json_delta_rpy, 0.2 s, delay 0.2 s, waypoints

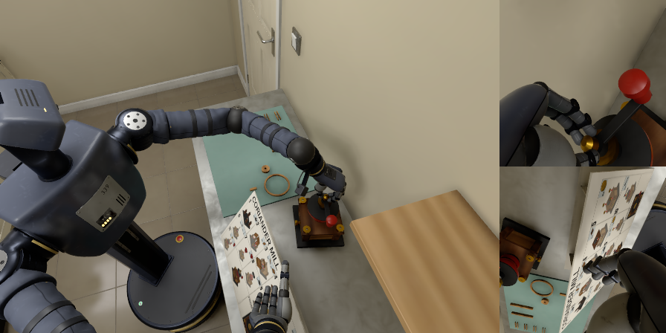R 623 8 374, -24 94 -24, 1 -25 -97, 96, tips 15 -12 123, 21 106 124, 4 106 125, -13 107 122, -28 104 102. L 655 330 234, -4 4 -100, -98 -18 3, 11, tips 15 -31 124, 24 -58 125, 6 -57 125, -10 -43 57, -22 -42 52. Base. Camera 660 -136 1019, -29 50 -82, 91 41 -7

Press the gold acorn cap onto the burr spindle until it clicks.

{"right": {"position": {"x": -0.3, "y": 0.4, "z": 0.1}, "rotation": {"roll": -0.1, "pitch": -0.1, "yaw": 0.6}, "thumb": {"thumb_x": -0.1, "thumb_y": 0.0, "thumb_z": 0.0}, "ring": {"ring_x": 0.0, "ring_y": -0.1, "ring_z": 0.0}}, "left": {"position": {"x": -0.2, "y": 0.0, "z": 0.5}, "grip": 0.22, "thumb": {"thumb_x": 0.0, "thumb_y": 6.3, "thumb_z": 0.1}, "index": {"index_x": 0.0, "index_y": -7.1, "index_z": -0.1}, "middle": {"middle_x": 0.0, "middle_y": -7.4, "middle_z": 0.2}, "ring": {"ring_x": -0.1, "ring_y": 0.0, "ring_z": 1.0}, "little": {"little_x": 0.5, "little_y": 0.0, "little_z": 0.1}}, "base": {"forward": 0.0, "left": 0.1, "turn_left": 0.0}}
